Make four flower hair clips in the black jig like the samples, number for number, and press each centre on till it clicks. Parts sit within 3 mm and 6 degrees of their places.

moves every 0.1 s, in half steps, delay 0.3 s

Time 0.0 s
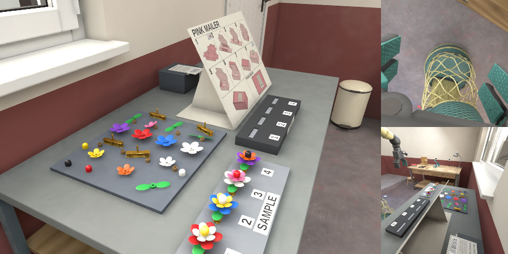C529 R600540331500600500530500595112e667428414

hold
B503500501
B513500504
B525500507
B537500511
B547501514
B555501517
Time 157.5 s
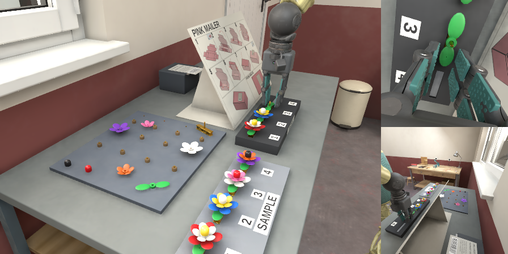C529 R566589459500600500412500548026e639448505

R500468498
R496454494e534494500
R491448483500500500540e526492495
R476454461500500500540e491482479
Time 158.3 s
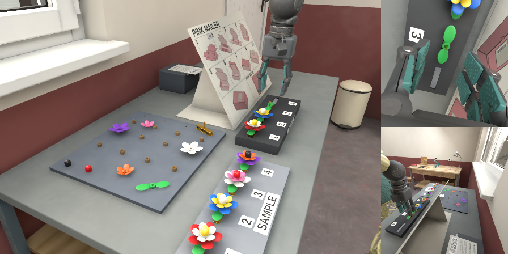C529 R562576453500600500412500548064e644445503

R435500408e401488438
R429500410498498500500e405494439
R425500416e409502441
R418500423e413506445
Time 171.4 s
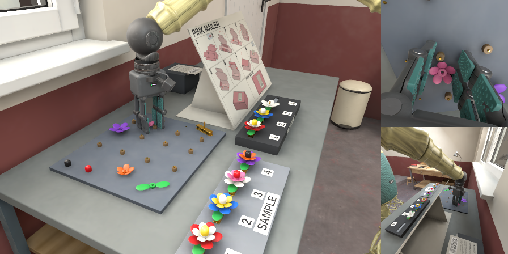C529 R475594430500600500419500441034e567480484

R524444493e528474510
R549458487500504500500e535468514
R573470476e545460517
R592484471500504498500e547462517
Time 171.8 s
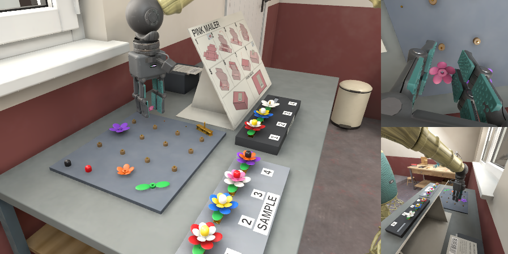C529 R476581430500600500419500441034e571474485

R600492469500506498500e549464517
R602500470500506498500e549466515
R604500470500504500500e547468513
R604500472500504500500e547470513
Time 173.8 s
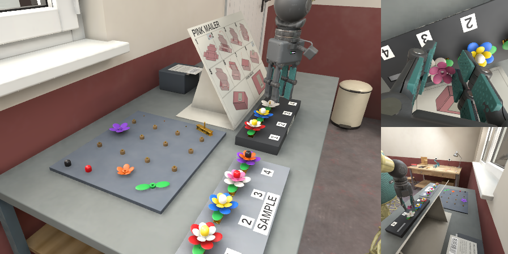C529 R565578445500600499410499456034e641467521

hold
R496502508500502500500
R491506518
R491506520
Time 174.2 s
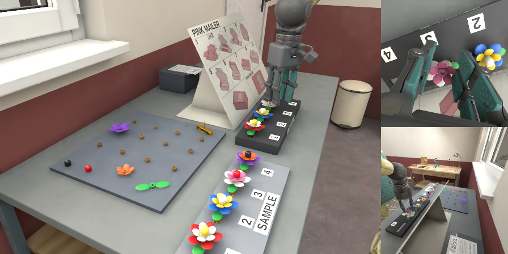C529 R566581446500600500410500456034e641467522

R493506514
R496506504
R500506500
R500506500
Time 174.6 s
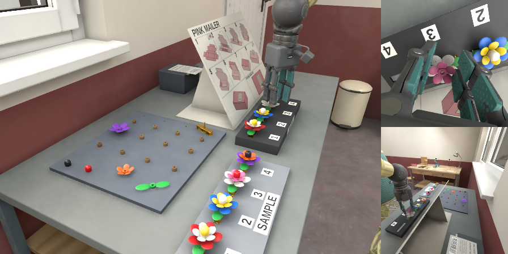C529 R564582449500600500410500457034e642469523

R500506500
R500508498
R500508498
R500506500
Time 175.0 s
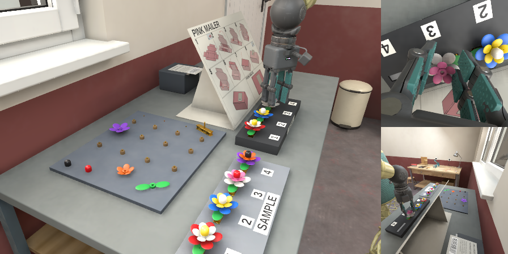C529 R564583450500600500410500457034e641469523

R500504500
hold
hold
R500500498
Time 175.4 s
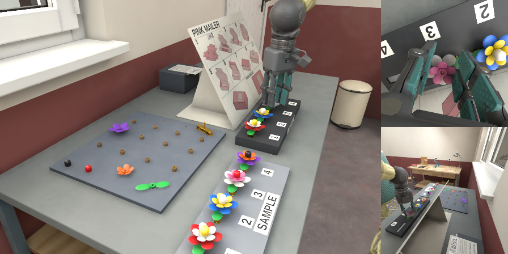C529 R564585450500600500410500457034e640469523

hold
R500500500
hold
R500500500500500500509
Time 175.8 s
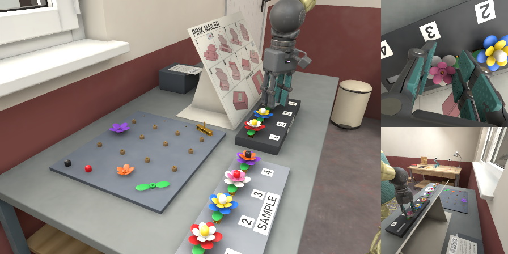C529 R564585450500600500410500457034e640470523

hold
hold
R500498498
hold
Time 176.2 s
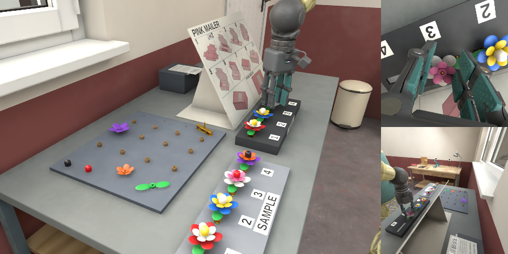C529 R564585450500600500410500457034e640470523

hold
R500492500
R500478500e512500503
R492466492500502500486e506492496
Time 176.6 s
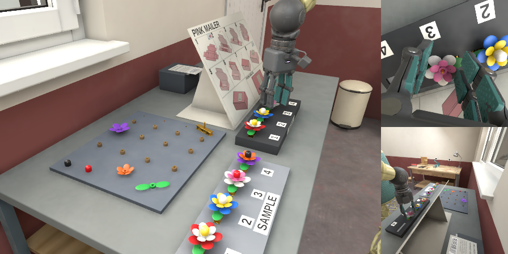C529 R564585450500600500410500457043e640470523

R479458481500504500500e489476481
R458462464500510500500e458458462
R437472444500516500500e421446444
R422486432500520500500e396448432
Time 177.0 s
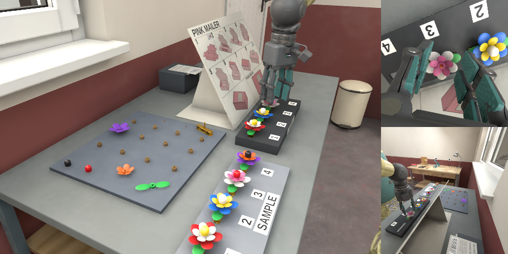C529 R563580449500600500409500458037e642469523

R418496427500522500500e390456426
R418500427500522500500e394466424
R416500427498522500500
R416500427498522502500
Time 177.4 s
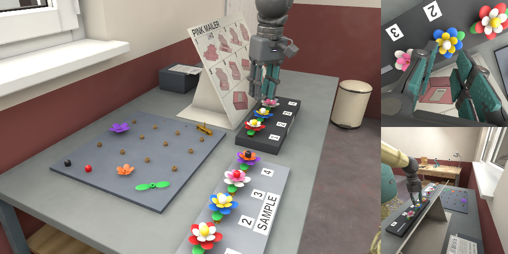C529 R549575436500600500405500469029e627458511

R416500427500522502500
R416498431500522502500e418494427
R412500433498522502500
R409502437498522502500
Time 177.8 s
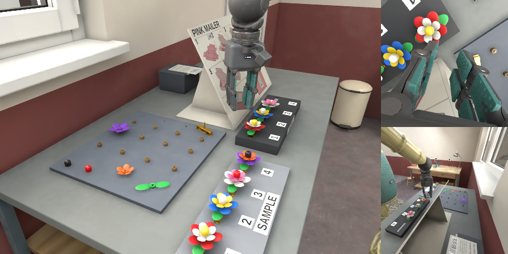C529 R531575421501600500401501485029e605452494

R407500441500522502500
R405498443500522502500
R403500449500522502500e433522438
R398502454498522500500
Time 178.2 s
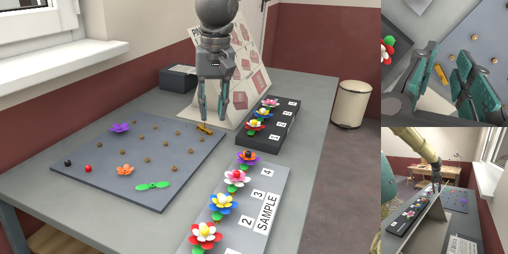C529 R513575407500600500400500501029e588451478

R398502460498522500500
R396500462500522502500
R396498462500522502500
R396500462500522502500e443540439
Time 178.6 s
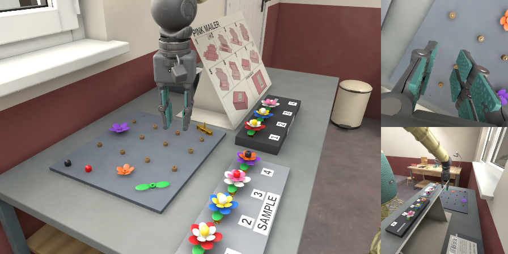C529 R491575395501600500402501517029e573455463

R396502464500522502500e443546439
R396504464502524502500e444550435
R396510464502524502500
R408524469500522502500
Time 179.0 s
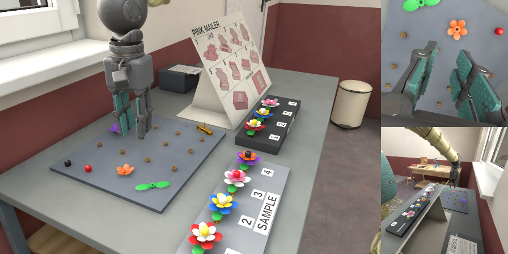C529 R470575387501600499406501533029e560463449

R425542476500522502500
R451546485500520502500
R474542493500514502500
R490528499502508504500
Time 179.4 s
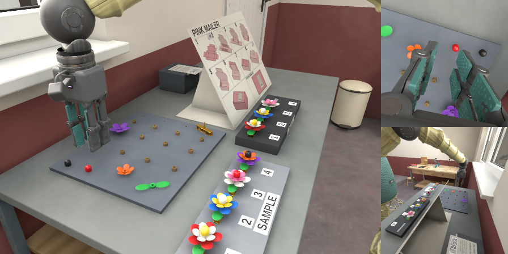C529 R449578379501600500412501548029e548475435

R498514504502504502500
hold
hold
R500506500500500502494
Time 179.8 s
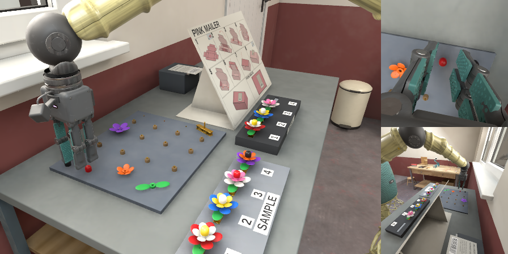C529 R444586377500600500417500556029e543483428

R500514500
R500524500
R500532498
R500532498
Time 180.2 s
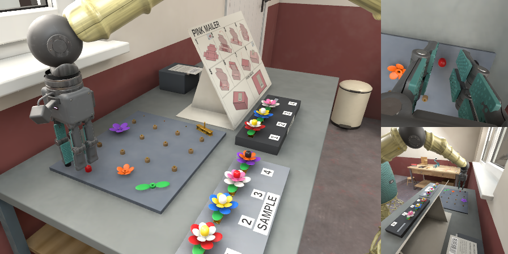C529 R444587377500600500417500556025e543483428

R500524500
R500512500
hold
hold
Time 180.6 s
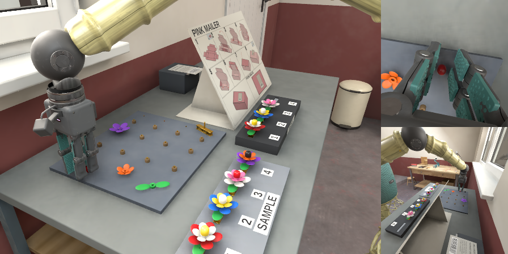C529 R444593377500600500417500556023e542486428

R500500500500500500477
hold
hold
hold
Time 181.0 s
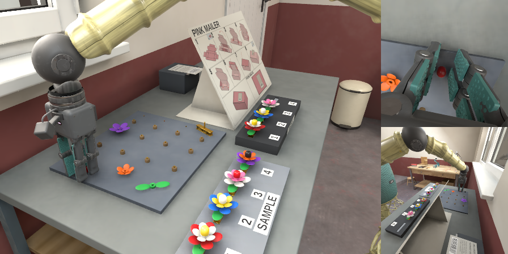C529 R444594377500600500417500556023e542486428

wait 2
R500484500e502498508
R500466500
R502442500
R504426500
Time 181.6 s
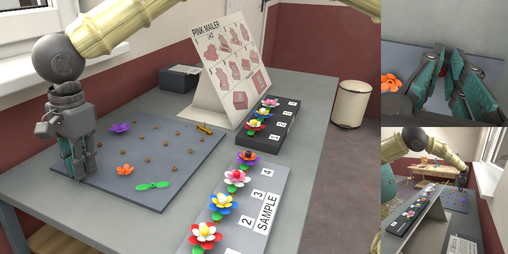C529 R444594377500600500417500556013e542487428

R514430505
R527444514
R555462527
R580474540e549438559
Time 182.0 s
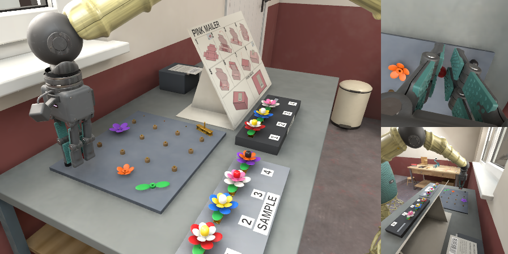C529 R444583377499600500417500556013e544481429

R596486547e556440569
R599494550
R599500550
R599500550
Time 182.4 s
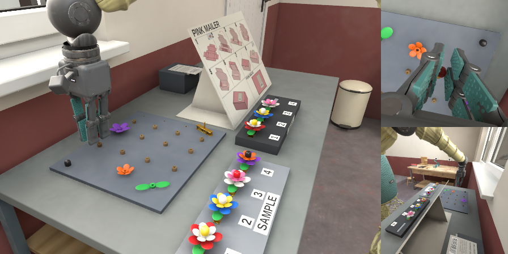C529 R455574383499600500417499556013e552469437

R601500552
R601500552e563460558
R599500550e563464558
R599500550
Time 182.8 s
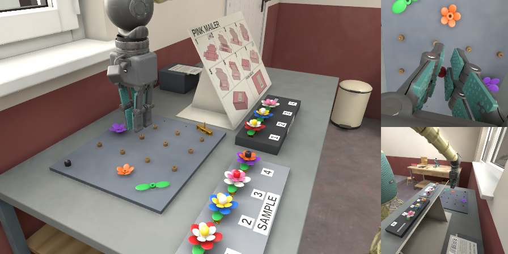C529 R476574394499600500417499556013e566457450

R599500550
R599500552
R599500554e571476552
R599500554
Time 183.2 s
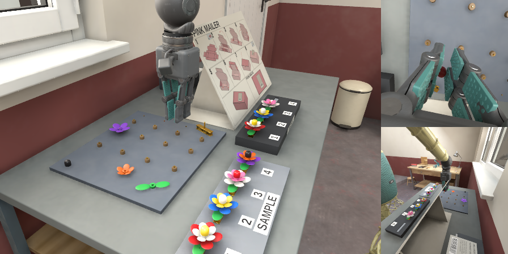C529 R497574405499600500417499556013e580448462

R595500557
R593500559
R593500561
R591500565e587496557
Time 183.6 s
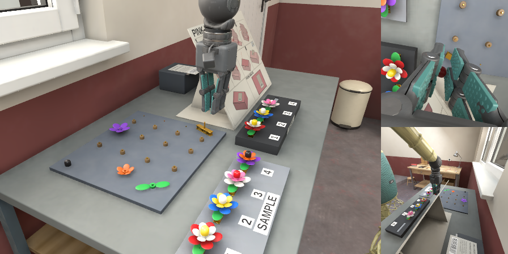C529 R519574417499600500417499556013e596442473

R588500569e591504559
R584504571e591506555
R579512564e582508547
R569520556
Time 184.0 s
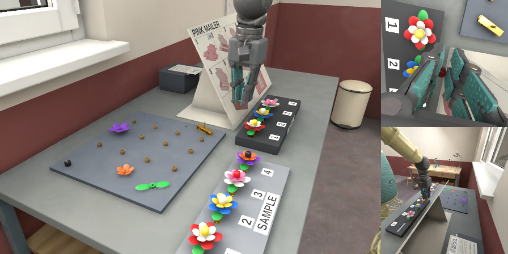C529 R538574430499600499417500556013e614439485

R544528538
R521528521
R508518508
hold
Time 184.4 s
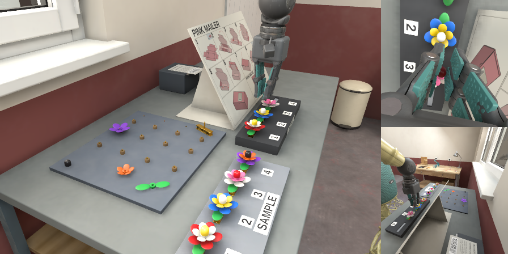C529 R555576444499600499417500556013e632441496

hold
hold
hold
hold
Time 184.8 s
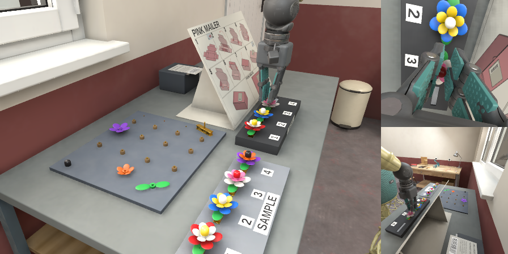C529 R558580447500600500417500556013e632441496

R504502506
R507506512
R507506512
R505506510
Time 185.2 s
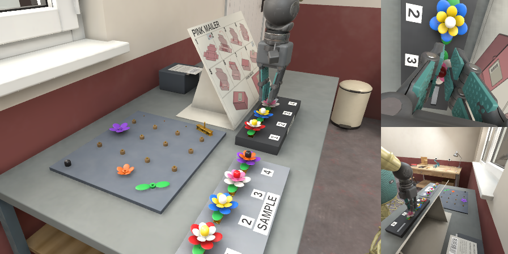C529 R558580447500600500417500556013e633441496

R504506504
R500508500
R500508500
R500506500
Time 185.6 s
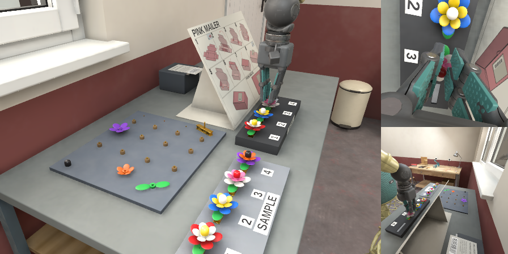C529 R560581449500600500417500556013e634442498

R500506500
R500506500
hold
R500500498
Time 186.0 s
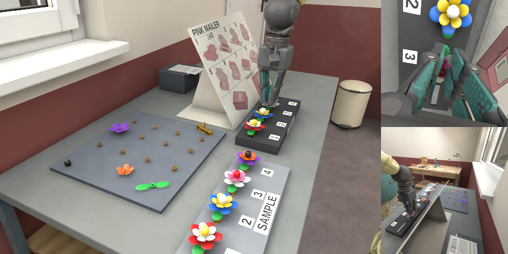C529 R560583450500600500417500556013e633442498

hold
hold
R500504500e498506508
R500508500
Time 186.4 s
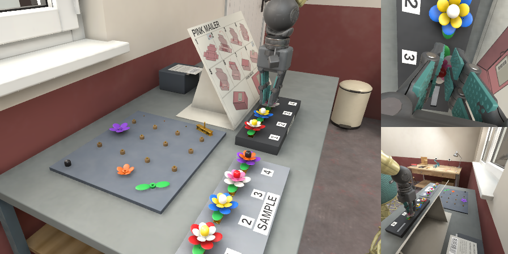C529 R560584450500600500417500556013e632442497

R500514500
R500520500
R500522500
R500526500
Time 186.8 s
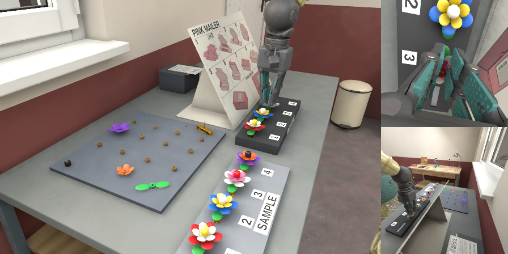C529 R560584450500600500417500556013e632443498

hold
R500524500
R500516500
R500508500
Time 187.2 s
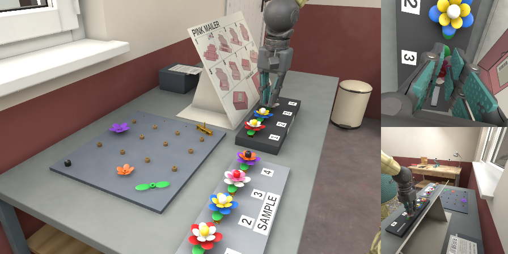C529 R560584449500600501417499556013e630442497

R500500500
R500496500
R500496500
hold
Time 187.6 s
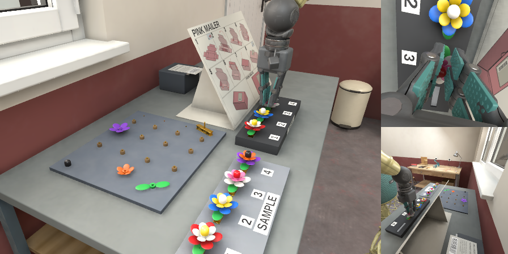C529 R560584449500600501417500556013e631442497

R500498498
hold
hold
hold
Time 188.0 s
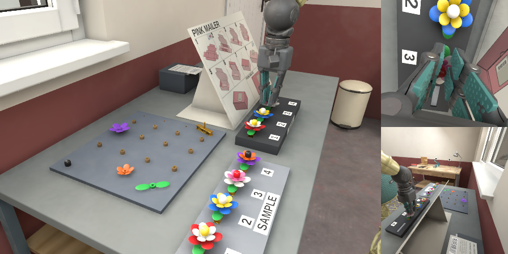C529 R560584450500600500417500556013e632443498

R500502500
R500504500500500500510
R500502500500500500509
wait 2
R500498498
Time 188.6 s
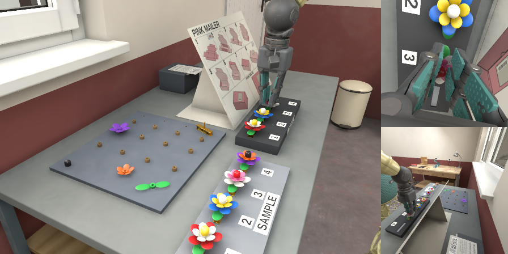C529 R560584450500600500417500556021e632442498

R500486498
R498474496500498500505
R495468486500492500500e516500505
R487468475500486500500e504502502
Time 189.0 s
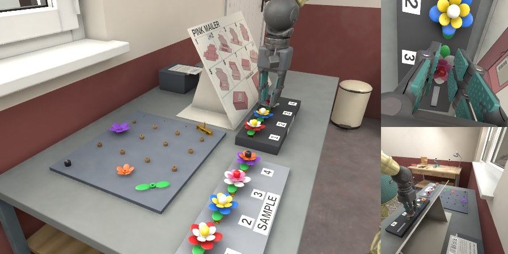C529 R560584450500600500417500556022e632442498

R478474459500476500500e482502495
R471480442500468500500e461502488
R468488434500466500500e445502481
R464494430500466500500e437502476
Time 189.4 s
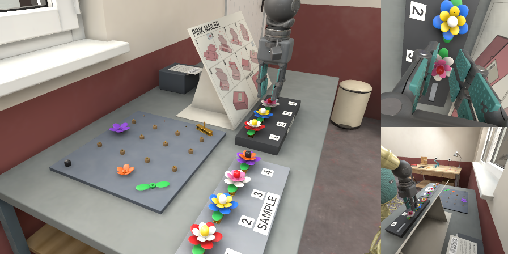C529 R558577446500600500413500550027e635442498

R462498430498464500500
R460500432498464500500
R456502435498464500500
R449502441500464500500
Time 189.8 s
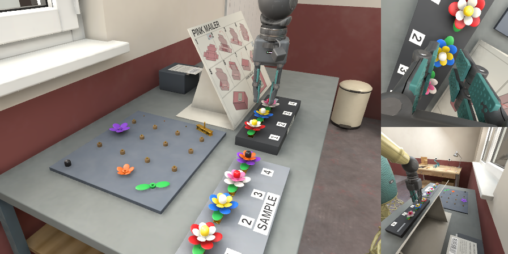C529 R551575432500600501404500526027e624442494

R444500455500464502500
R440500469498466502500e446530499
R437500488498466500500
R434502504498464500500
